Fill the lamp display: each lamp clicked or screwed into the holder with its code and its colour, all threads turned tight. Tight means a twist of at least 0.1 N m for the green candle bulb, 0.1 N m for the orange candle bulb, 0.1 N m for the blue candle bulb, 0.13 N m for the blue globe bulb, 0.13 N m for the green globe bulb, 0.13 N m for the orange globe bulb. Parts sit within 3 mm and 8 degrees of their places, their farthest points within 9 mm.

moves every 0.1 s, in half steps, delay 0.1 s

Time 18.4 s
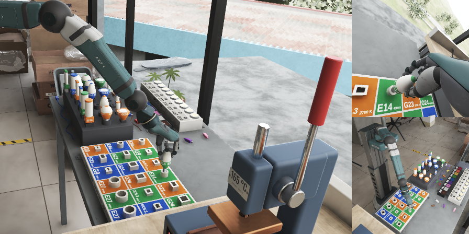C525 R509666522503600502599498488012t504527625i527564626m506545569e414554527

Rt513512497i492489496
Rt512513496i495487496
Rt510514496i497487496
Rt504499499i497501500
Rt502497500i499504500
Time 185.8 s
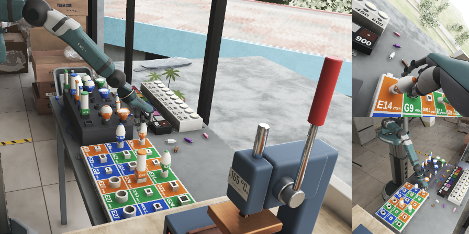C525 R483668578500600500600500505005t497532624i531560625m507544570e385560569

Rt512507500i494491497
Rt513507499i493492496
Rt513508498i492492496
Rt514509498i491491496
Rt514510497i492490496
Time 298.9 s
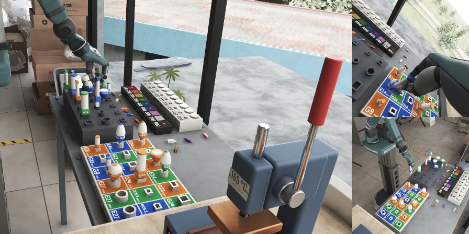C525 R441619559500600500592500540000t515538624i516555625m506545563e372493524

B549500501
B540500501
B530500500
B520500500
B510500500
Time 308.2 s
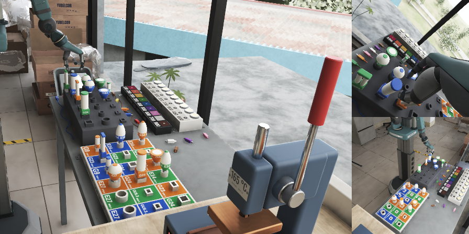C525 R392638659500600500591500542027t515518624i515575625m506544574e338504629

B492500500
hold
hold
hold
hold
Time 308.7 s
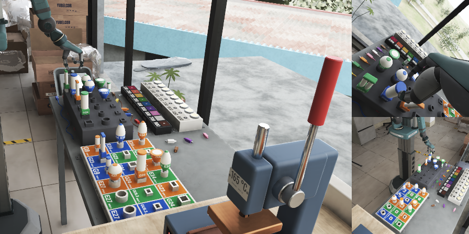C525 R391638660500600500591500542027t515518624i515575625m506544574e337504631

hold
hold
R501502497
R501514493
R501528490500502500500
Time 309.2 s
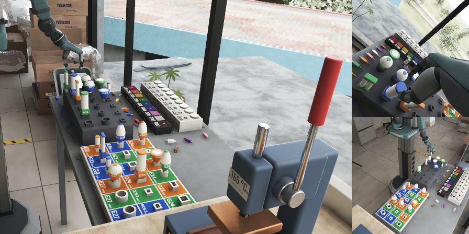C525 R391639660500600500591500542027t515518624i515575625m506544574e338504631

R501540493
R501544497
R500536500
R500524500
hold
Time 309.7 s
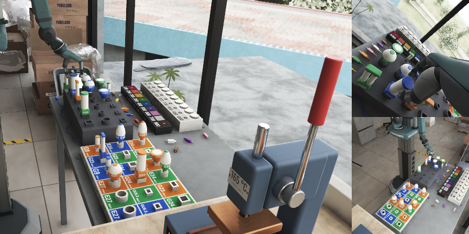C525 R391649659500600500591500541027t515518624i515575625m506544574e344512633

R499502498
hold
hold
Rt500504500i500496500
hold
Rt500504500i500496500
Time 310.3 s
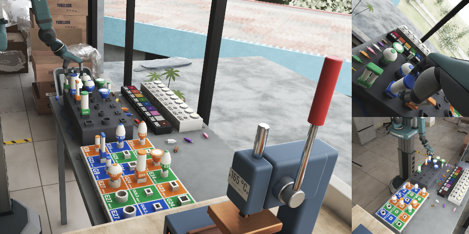C525 R391649659500600500591500541023t515520624i515572625m506544574e345512633

Rt500504500i500496500
Ri500496500
Rt500503500i500496500
Rt500503500i500496500
Rt500502500i500498500
Rt500507498i501493498m500500498
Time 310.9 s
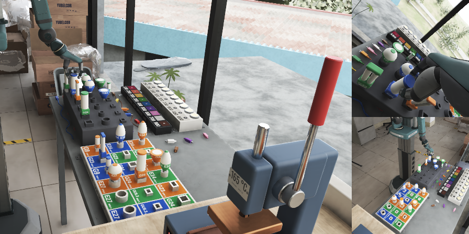C525 R391649659500600500591500541017t515524624i515568625m507544574e344512633

Rt501512497i502488497m500500497
R500498500t501513497i502488497m500500497
R500488500t501514497i501487497m500500497
R500474500m500500497
R500452500m500500497
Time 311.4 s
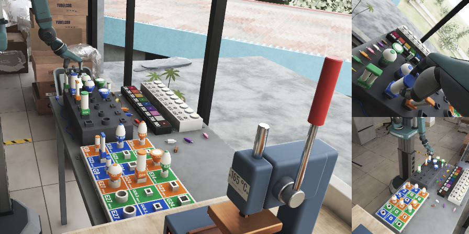C525 R392647659500600500591500541015t515526624i515567625m507544569e343510632

R501434502t501513497m500500497
R509420504
R517414506m500500497
R528426509
R540444514m500500497
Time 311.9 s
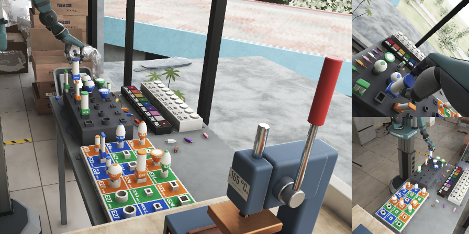C525 R395627660500600500591500541015t515526624i515567625m507544565e331497627

R555464520
R564482524500502500500
R569494526m500501499
R569500526
R551510517
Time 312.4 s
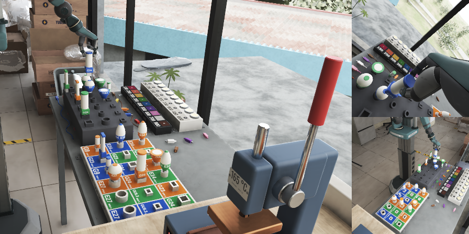C525 R412622666500600500591500541015t515526624i515567625m507545563e336501629

R528520509
hold
R502504499
hold
hold
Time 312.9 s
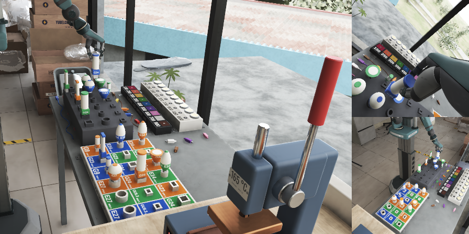C525 R416625668500600500591500540016t515526624i515567625m507545563e339505630

hold
B504500500
B510500500
B518500500
B525500500
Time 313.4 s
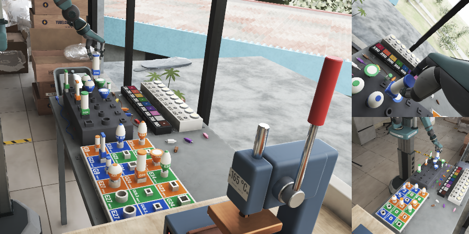C525 R417625664500600500591500540016t515526624i515567625m507545563e341505626

R501500497 B532500500
B538500501
B544500501
B550500501
Rt500513497 B556500500
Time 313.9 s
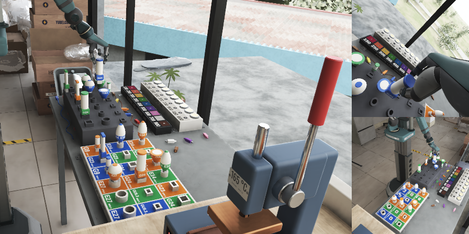C525 R426625645500600500591500541016t515526624i515567625m507545563e349505607

B560500501
B563500501
B567500501
B569500501
B571500501
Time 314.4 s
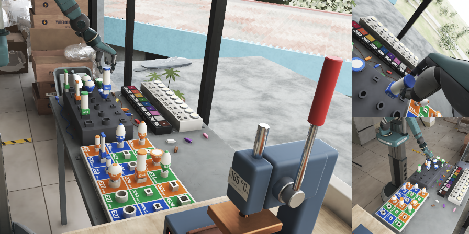C525 R441625614500600500591500541016t515526624i515567625m507545563e364505575

B572500501
B573500500
B572500500
B570500501
B568500501
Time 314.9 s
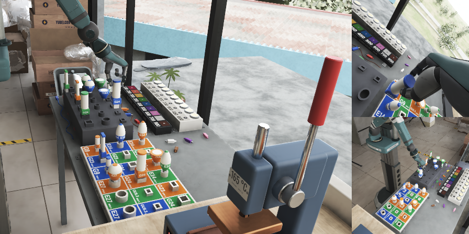C525 R457625578500600500591500541016t515526624i515567625m507545563e380505540

B566500501
B563500501
B559500501
B554500500
B548500500
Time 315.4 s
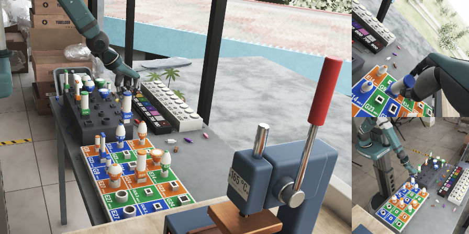C525 R471625548500600500591500541016t515526624i515567625m507545563e394505510

B543500500
B537500501
B530500501
B524500500
B517500500
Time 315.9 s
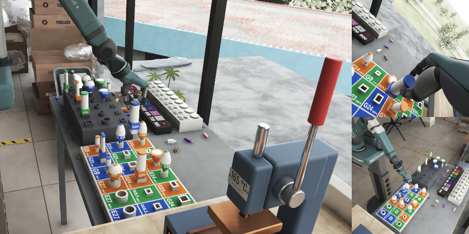C525 R479625532500600500591500541016t515526624i515567625m507545563e402505493

B509500500
hold
hold
R497518504
R497540504
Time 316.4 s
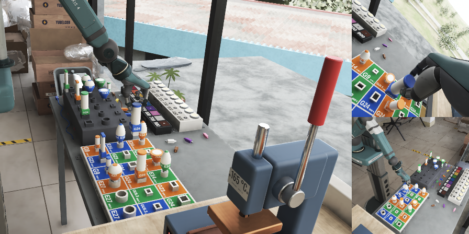C525 R479626530500600500591500542016t515526624i515567625m507545563e404505492

R498566508
R498582513
R497588511500500500500
R498580505
R497568499
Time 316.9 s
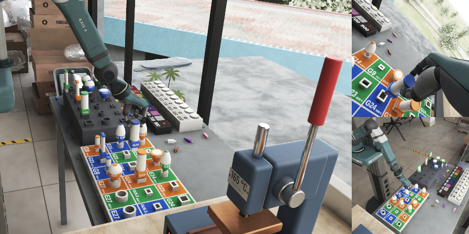C525 R479647532499600500591500542016t515526624i515567625m507545563e413519497

R499554498
R498538501
R498522501
R499510498
R499504498
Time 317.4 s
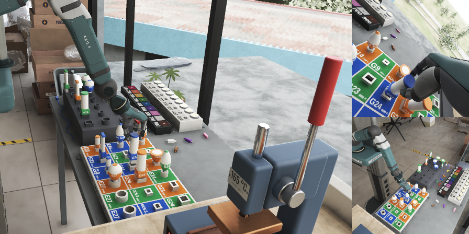C525 R479656532500600501591500542016t515526624i515567625m507545563e417526499

R500500500500500500500
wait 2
R499500498
R500500496i503486496
R500504496
R499508498
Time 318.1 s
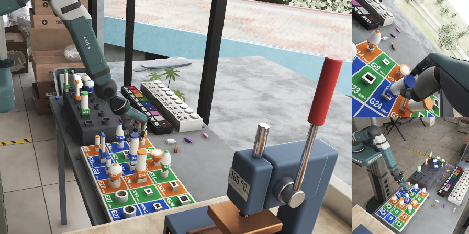C525 R479657532500600500591500542016t515526624i516567625m507545563e417526498

R500510500
R500512500
R500516500
R500500500
R500498500
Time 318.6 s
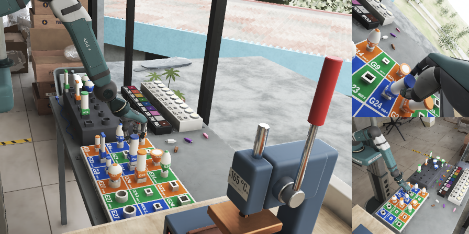C525 R479658532500600501591500542016t514525624i516566625m507545563e417527498

hold
hold
Rt503514497i501488497
hold
hold
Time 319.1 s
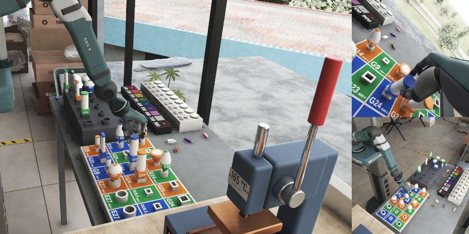C525 R479658532500600500591500542016t515525624i516566625m507545563e417527498

R503500501
R501502502
R495502498
R494502497
R499502498
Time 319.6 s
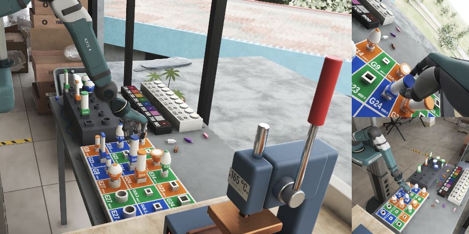C525 R479658532500600500591500542016t515525624i516567625m507545563e418527499

R503502501
hold
hold
hold
R498504501t502516496i502484495
R500510500t502522493i503478492
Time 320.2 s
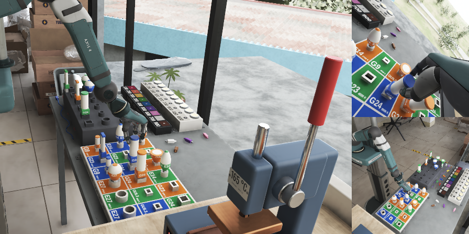C525 R479658532500600500591500542016t516525624i516567625m507545563e418528499

R500512500t502523493
R499512498t502524493i503477492
R499512498i504477492
R500510500
R498514501
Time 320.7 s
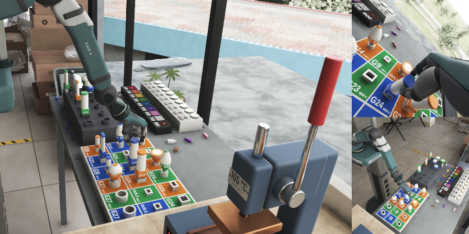C525 R479661532500600501591500542015t516526624i515566625m507545563e419530499

R498518501
hold
hold
R497506499
R497498499
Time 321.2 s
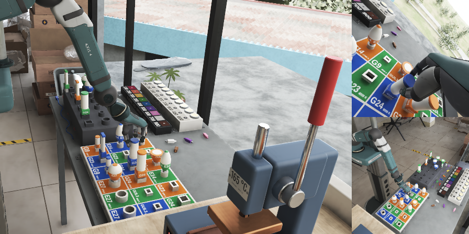C525 R479662532500600501591500542015t516526624i516566625m507545563e419530499

R499496498
hold
R498498501
hold
Rt502518495i502482494
R498500501t501506499i501494499
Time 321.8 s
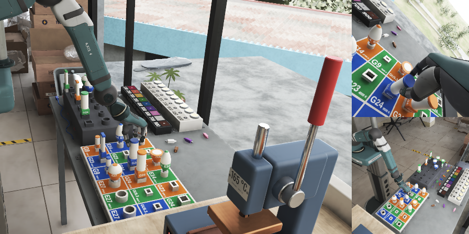C525 R479661531500600500591500542016t515525624i516567625m507545563e419530499

Rt500499500i500501500
Rt500497500i500503500
R498494501t500495500i500505500
R500480500t500484500i500516500m500499505
R500462500t500486500m500499506
R497442502t500492500i500509500m500500506
R492428507m499500506
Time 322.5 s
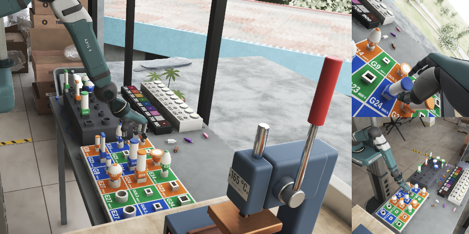C525 R479656532500600501591500542038t515510624i516583625m507544568e416524498

R482430517500496500500m499500505
R471442525500492500500m500500504
R459460534500490500500m500500502
R453474542500488500500
R458488540500488500500
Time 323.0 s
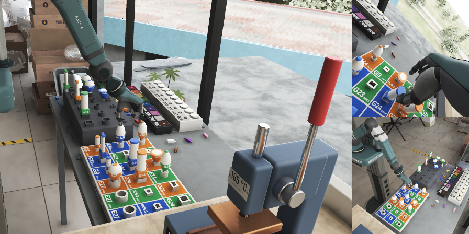C525 R472641538500600501588499547039t515510625i516584625m506544574e407512499

R468496529500492500500
R482498517500496500500
hold
hold
hold
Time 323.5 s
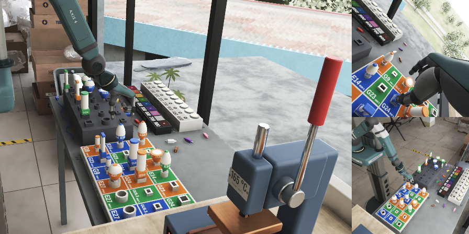C525 R466639543500600501585499552039t515510625i516584625m506544574e405511501

B498500500
B494500500
B486500500
B479500500
B471500500
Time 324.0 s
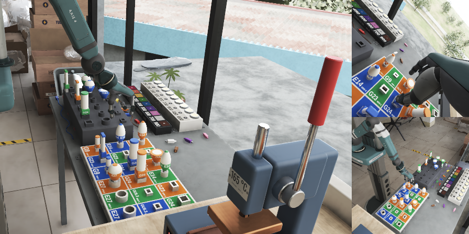C525 R464639548500600501586499552039t515510625i516584625m506544574e403511506

B465500500
B458500499
B453500499
B447500499
B442500499
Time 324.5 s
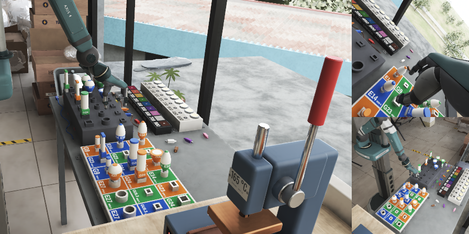C525 R454639569500600501586499552039t515510625i516584625m506544574e393511527

B438500499
B435500500
B431500500
B430500499
B428500499
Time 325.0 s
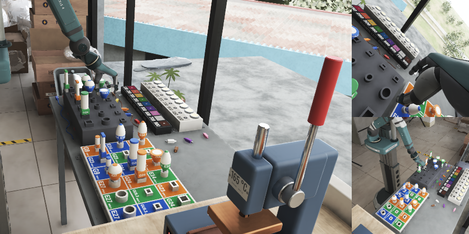C525 R439639601500600501586499551039t515510625i516584625m506544574e378511559

B427500499
B427500499
B428500499
B430500500
B433500500
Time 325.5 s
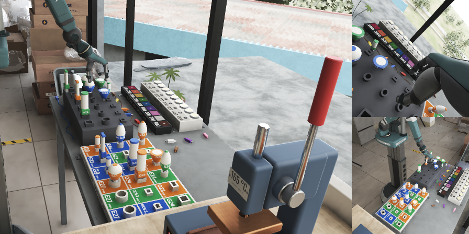C525 R423639636500600501586499551039t515510625i516584625m506544574e361511594

B435500499
B439500499
B443500499
B448500500
B454500500
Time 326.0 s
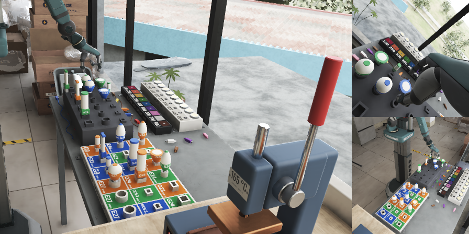C525 R410639665500600501586499551039t515510625i516584625m506544574e348511623

B460500500
B466500499
B473500499
B480500500
B487500500
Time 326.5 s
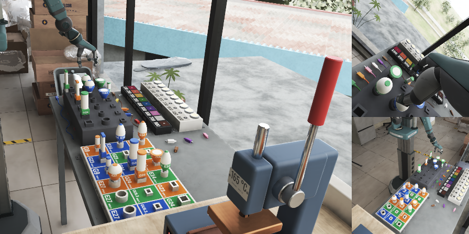C525 R403639681500600501586499551039t515510625i516584625m506544574e341511639

hold
hold
hold
hold
hold
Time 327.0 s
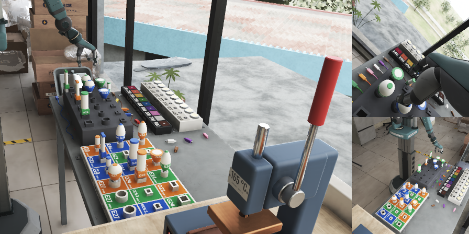C525 R402639681500600501586499551039t515510625i516584625m506544574e340511640

R495516507500498500500
R491534512500496500500
R488556516500496500500
R487568518500496500500
R491568512500496500500
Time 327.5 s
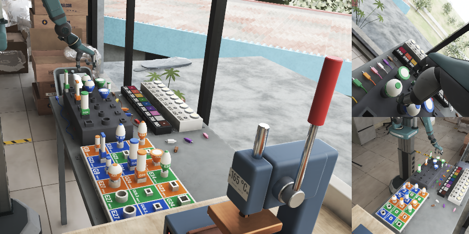C525 R400650685500600500585500553039t515510625i516584625m506544574e344519644

R497558504
R500542500
R497528499500500500500
R498512501
hold
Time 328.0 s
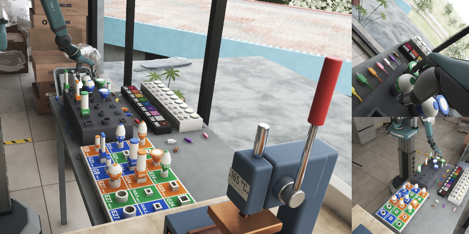C525 R399661685500600500584500554039t515510625i516584625m506544574e348527647

hold
hold
R501500497
hold
R501500497
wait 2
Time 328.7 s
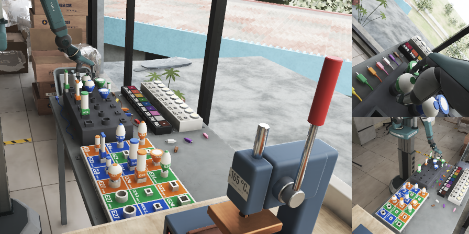C525 R400661685500600500584500554039t515510625i516584625m506544574e348527647

hold
Rt500504500i500495500
hold
Rt500504500i500495500
Rt500504500i500495500
Ri500495500
Rt500504500i500495500
